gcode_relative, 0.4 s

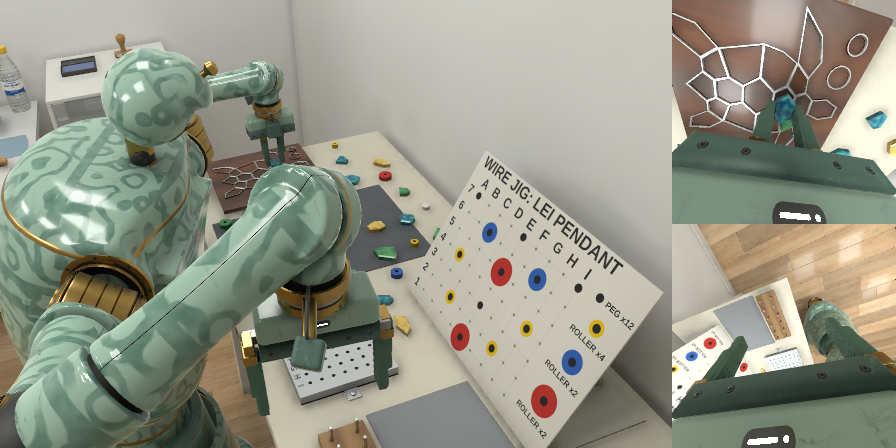R 419 -399 314, 0 1 -100, -97 -26 -1, 110. L 234 574 48, 1 0 -100, 93 37 1, 25. Base. Camera 473 -843 812, -6 83 -56, 100 3 -5

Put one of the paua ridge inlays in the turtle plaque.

T2 G91 G1 X-0.2 Y-0.7 Z-12.1 A0.0 B0.0 C0.5 S15.9
